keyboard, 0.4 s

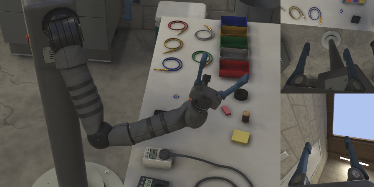R 243 829 1105, 31 -93 -21, -89 -36 28, 124. L -45 904 1606, 0 100 0, -23 0 -97, 124. Camera 1250, -1 64 77, 100 1 0

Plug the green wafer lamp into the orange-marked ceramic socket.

R> d13 f63 w148 k36 e5 j17
